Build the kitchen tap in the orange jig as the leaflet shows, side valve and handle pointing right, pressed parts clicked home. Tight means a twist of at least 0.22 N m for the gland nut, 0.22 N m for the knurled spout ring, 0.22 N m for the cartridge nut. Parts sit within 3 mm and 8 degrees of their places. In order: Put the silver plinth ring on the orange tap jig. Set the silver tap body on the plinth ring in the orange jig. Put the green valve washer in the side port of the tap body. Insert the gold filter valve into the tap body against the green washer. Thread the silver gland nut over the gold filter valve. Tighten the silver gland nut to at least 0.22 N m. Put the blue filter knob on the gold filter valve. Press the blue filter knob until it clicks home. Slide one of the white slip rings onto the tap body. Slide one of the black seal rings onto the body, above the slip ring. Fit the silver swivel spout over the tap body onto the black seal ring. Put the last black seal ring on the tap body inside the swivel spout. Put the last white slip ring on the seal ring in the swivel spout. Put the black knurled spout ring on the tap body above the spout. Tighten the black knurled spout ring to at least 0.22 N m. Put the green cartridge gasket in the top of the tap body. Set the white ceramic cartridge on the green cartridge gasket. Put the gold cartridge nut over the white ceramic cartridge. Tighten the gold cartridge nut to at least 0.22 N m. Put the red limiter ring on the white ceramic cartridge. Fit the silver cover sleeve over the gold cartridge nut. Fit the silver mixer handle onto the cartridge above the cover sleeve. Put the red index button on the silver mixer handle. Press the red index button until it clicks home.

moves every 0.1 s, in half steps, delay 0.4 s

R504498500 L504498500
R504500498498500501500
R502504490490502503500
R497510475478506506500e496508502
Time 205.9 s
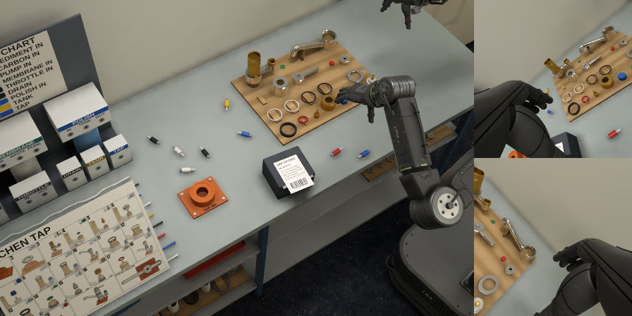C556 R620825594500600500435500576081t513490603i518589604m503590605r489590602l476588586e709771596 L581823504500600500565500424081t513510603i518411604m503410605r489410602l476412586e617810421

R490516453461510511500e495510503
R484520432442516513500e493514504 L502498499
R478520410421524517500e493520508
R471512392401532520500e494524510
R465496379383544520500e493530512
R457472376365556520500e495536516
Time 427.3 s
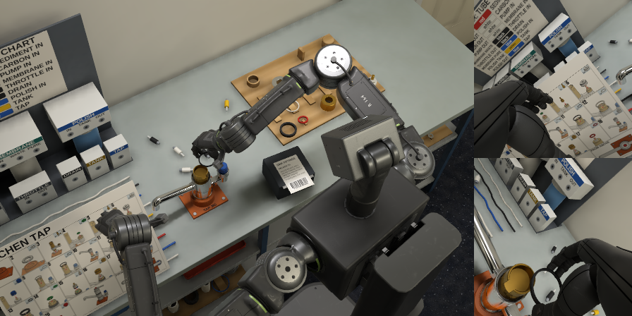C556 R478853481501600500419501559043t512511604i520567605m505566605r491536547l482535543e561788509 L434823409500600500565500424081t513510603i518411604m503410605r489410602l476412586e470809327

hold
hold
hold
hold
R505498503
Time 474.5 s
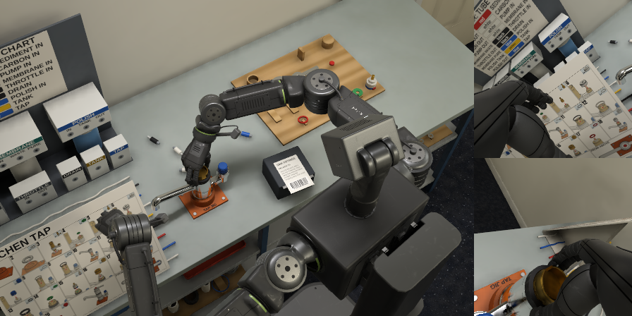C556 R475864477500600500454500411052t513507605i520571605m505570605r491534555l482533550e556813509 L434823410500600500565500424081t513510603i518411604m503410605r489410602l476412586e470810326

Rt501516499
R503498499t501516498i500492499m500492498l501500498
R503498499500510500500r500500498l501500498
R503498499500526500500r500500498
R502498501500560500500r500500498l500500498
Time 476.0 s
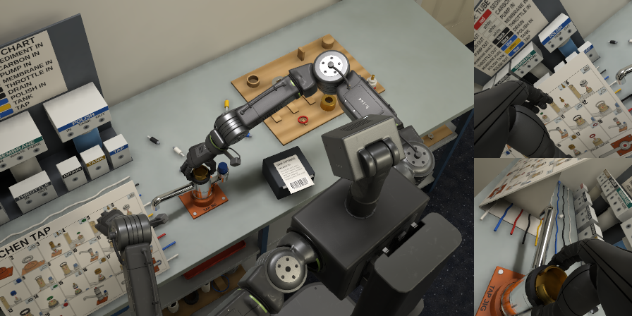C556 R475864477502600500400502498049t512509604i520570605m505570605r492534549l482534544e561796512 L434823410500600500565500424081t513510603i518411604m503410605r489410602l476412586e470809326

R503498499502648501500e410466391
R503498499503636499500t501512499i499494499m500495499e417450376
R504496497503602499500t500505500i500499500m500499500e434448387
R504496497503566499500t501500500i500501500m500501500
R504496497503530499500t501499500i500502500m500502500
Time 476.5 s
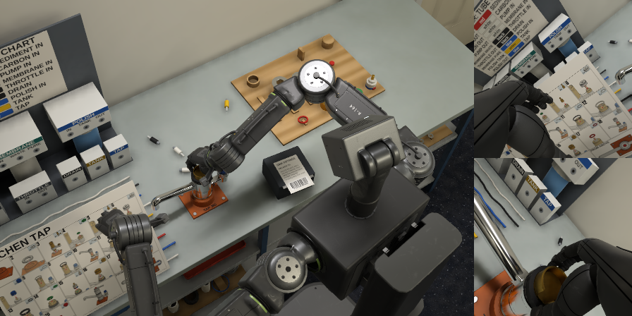C556 R475864478500600499444501583049t513508605i520569605m505569605r492535548l482535543e548794499 L434823410500600500565500424081t513510603i518411604m503410605r489410602l476412586e470810327

R504498500500500500500t501499500i500502500m500502500
R504498500500458500500t501498500i500503500m500502500e519510537
R505500498500420500500t501497500i500504500m500503500e543532578
R504500500500392500500e563548605
R504498500500378500500m500502500r500500503l500500502
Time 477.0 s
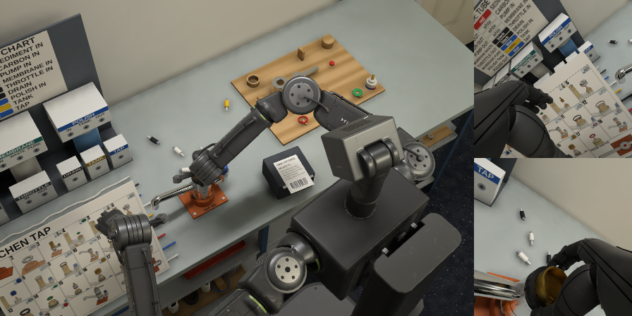C556 R475864477500600500485500599053t512506604i520571605m505571605r492535547l482535543e540787486 L434823410500600500565500424081t513510603i518411604m503410605r489410602l476412586e470809327

R502498501499372502500r500499503l500499503
R503498499499370502500t500501500r500499506l501498505
R504498497499368502500t500501500l500499503e566504559
R505498498499368502500l500500503
R504496500499370502500r500500502l500500501
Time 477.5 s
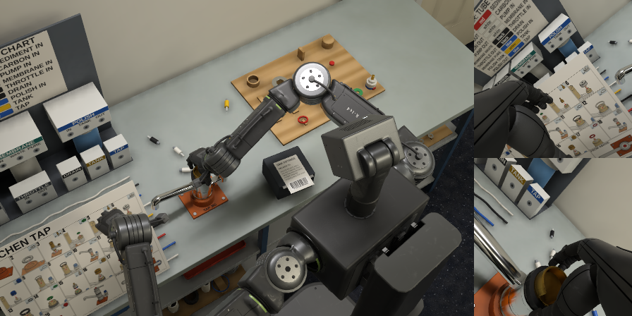C556 R475864478501600500427501569059t513503604i520575605m505574605r492535550l482534545e551792502 L434823410500600500565500424081t513510603i518411604m503410605r489410602l476412586e470809327

R502494501498374504500l501499502
R499494502498378504500l500500501
R497496501497378505500l500500501
R499496502496374503500
R501498498495370502500t500501500i500499500m501499500
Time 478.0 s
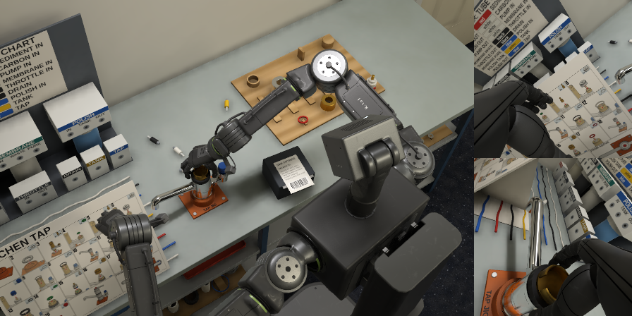C556 R476864477503600501401503488059t513504604i520575605m505575605r492534555l482533549e561794511 L434823410500600500565500424081t513510603i518411604m503410605r489410602l476412586e470810327

R504498497495392502500t500505500i500495500m501495500
R505498496494424503500m500495500
R504498497496458503500t500505500i500495500m500495500
Rt499500500i500495500m500498500
Ri500499500m500499500
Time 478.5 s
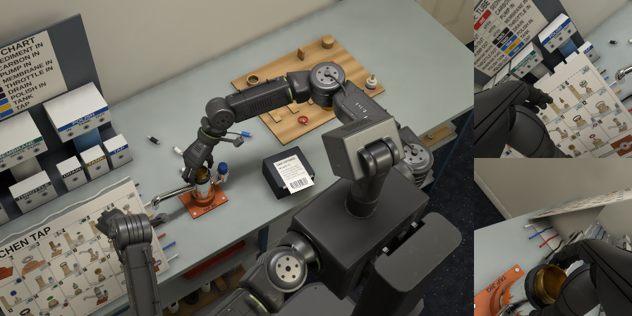C556 R475864478501600502441502419056t513505604i520573605m506573605r492534555l482533550e558811511 L434823410500600500565500424081t513510603i518411604m503410605r489410602l476412586e470810327

Rt499507500i500498500m500497500
Rt500514499i499495500m500494499r500500498l500500498
Rt500517499i499493500m500493499l501500498
Rr500500497
R503498499500510500500t500516498i499492499m500492498l501501498e503490504
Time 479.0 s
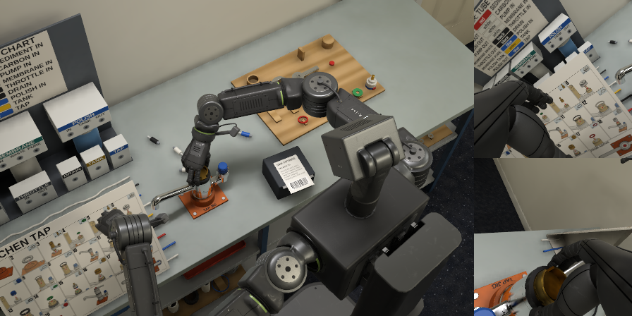C556 R475864477500600500457500410050t513507605i520570605m505570605r492534555l482533550e556814508 L434823410500600500565500424081t513510603i518411604m503410605r489410602l476412586e470810327

R503498499500524500500r500500498
R503498499500558500500r500500498l500500498
R502498501502594501500r500500498l500500498
R502498501502618501500e539410525
R504498500499626502500r500500498l500500498
R505500498496626503500e507410495
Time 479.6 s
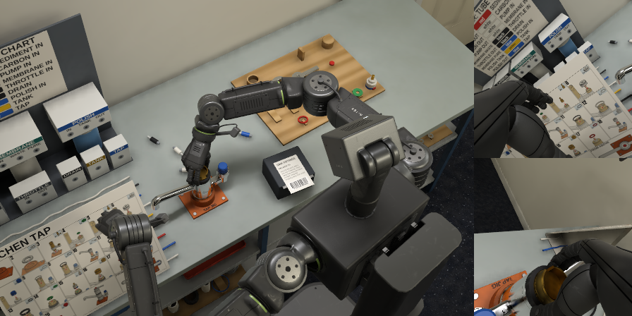C556 R475864477500600500451500413049t513508605i520569605m505569605r492534551l483534546e557812510 L434823410500600500565500424081t513510603i518411604m503410605r489410602l476412586e470810327

R505500498496628503500e494456490
R503498499498634504500r499501499l500501499
R502498501500642504500
R502498501502648505500e436498449
R502498501502652505500e421494430
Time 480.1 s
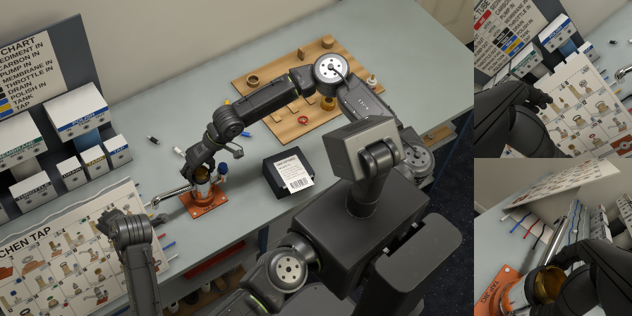C556 R475864477502600502407502464049t514508604i520569605m505570605r492534549l482534544e562798512 L434823409500600500565500424081t513510603i518411604m503410605r489410602l476412586e470810327

R502498501503654504500t502515499i499491500m499491499r500501499e413494415
R503498499502648501500e410466391
R504498500503634499500t501512499i500494499m500494499e415444373
R504496500503602499500t500505500i500499500m501499500e436444388
R505496498503566499500t500501500i500501500m501501500r500499501
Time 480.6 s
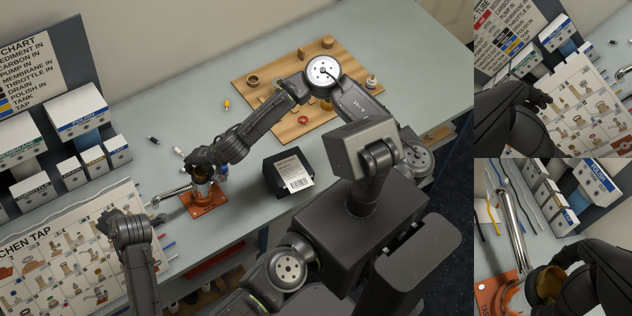C556 R475864477500600499422501562049t513508604i520569605m505570605r491535548l482535543e551795503 L434823410500600500565500424081t513510603i518411604m503410605r489410602l476412586e470809327

R504496497503530499500t500499500i500502500m500502500
R504498500501500498500t501499500i500502500m500502500
R504498500501458498500t501498500i500503500m500502500e519512537
R503500499500420500500t501497500i500504500m500503500e543534578
R503500499500392500500t500497500e563550605
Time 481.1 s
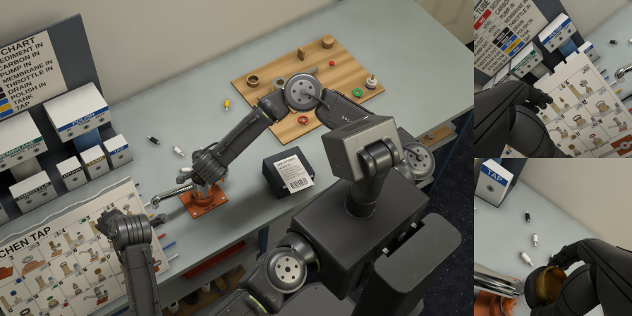C556 R475864477500600500484500599051t512507604i520570605m506571605r492535548l482535543e540787486 L434823409500600500565500424081t513510603i518411604m503410605r489410602l476412586e470809327

R503498499499378502500t500498500r500500502l500500501
R503498499499372502500m500501500r500498502l500499503
R503498499499368502500r500499504e574510574
R504498497499368502500t500501500l500499504
R505498498499368502500e557502547
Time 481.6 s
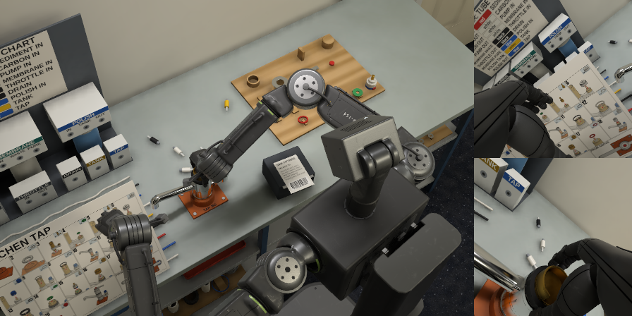C556 R475864477501600500447501585059t513503604i520574605m506574605r492534548l482535543e548792499 L434823410500600500565500424081t513510603i518411604m503410605r489410602l476412586e470810327

R504496500499370502500r500500502l501499503
R502496501498374504500
R499496502497376505500r500500502
R499496502495378504500l500500501
R499496502495374504500
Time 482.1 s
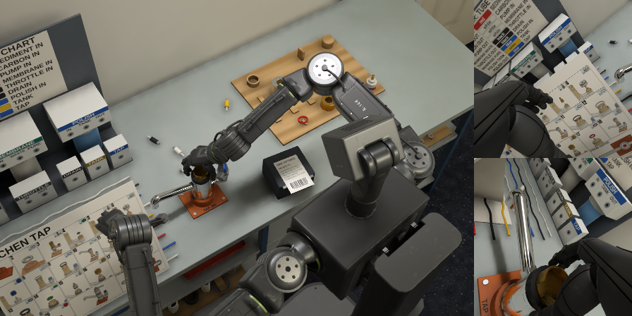C556 R475864477502600501401502513059t513503604i520575605m506575605r492533553l482533548e560793510 L434823410500600500565500424081t513510603i518411604m503410605r489410602l476412586e470809326

R503496499495372502500t500501500i500498500m500499500r500501501
R504496497494392503500t500505500i500494500m500495500
R505498496495424502500
R504498497496458503500t500505500i500494500m500495500
R504498497499480502500t499500500i499500500m500495500
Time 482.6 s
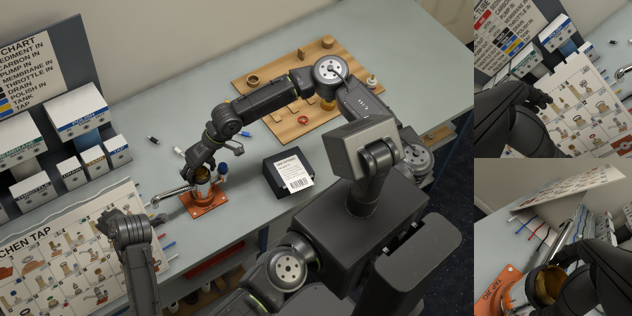C556 R475864478502600502424502436059t513504604i520575605m506575605r492533555l482532550e560809512 L434823410500600500565500424081t513510603i518411604m503410605r489410602l476412586e470809326

R503498499t499501500i499499500m500499500
Rt500508500i499496500m500498500r500500499l500500499
Rt500515499i500493500m500495499r500500497l500500498
Rt500517499i500492500m500493499l501500498
Rl501501498
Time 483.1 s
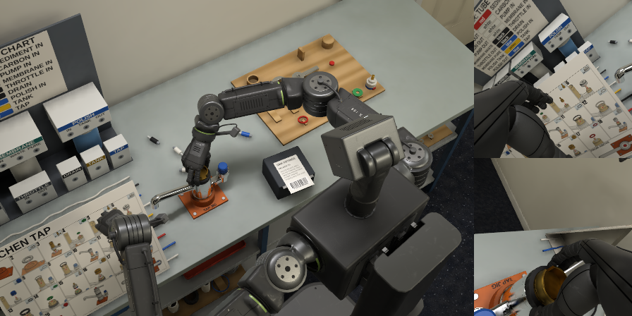C556 R475864477500600500457500410052t513506605i520570605m505570605r492534555l482533550e556814508 L434823410500600500565500424081t513510603i518411604m503410605r489410602l476412586e470809326

R503498499500510500500t500516498i499491499m500492499r500500498l501501498e503490504
R503498499500526500500r500500498
R502500501500558500500i499492499r500500498l500500498
R502500501502594501500
R502500501502618501500t501517498r500500498l500500498e537408524
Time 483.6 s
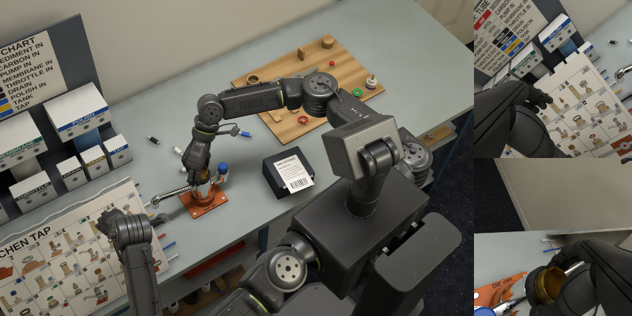C556 R475864477500600500457500410049t514508605i520569606m505569605r492534553l483533547e556814509 L434823410500600500565500424081t513510603i518411604m503410605r489410602l476412586e470809326

R504498502499626502500e520386506
R504500500497626501500e505410494
R505500498497628501500t499517498r500501498l500501499e496456491
R504500500496634503500
R502498501500642504500
